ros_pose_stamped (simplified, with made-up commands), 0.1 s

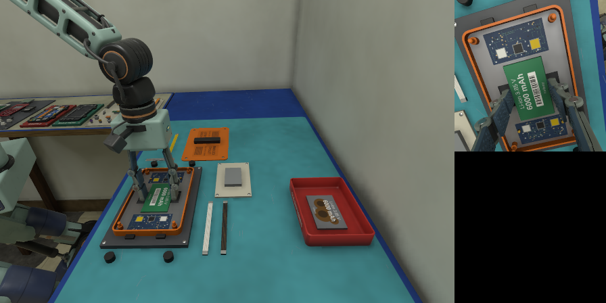R 440 -263 35, 0 0 -100, -92 40 -1, 57. Base. Camera 429 -744 400, 30 80 -52, 93 -38 -4
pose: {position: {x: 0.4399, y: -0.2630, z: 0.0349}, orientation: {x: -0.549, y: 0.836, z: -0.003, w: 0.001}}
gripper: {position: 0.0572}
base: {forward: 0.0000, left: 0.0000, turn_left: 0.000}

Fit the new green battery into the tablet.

pose: {position: {x: 0.4400, y: -0.2630, z: 0.0329}, orientation: {x: -0.548, y: 0.837, z: -0.002, w: 0.002}}
gripper: {position: 0.0722}
base: {forward: 0.0002, left: -0.0001, turn_left: 0.000}
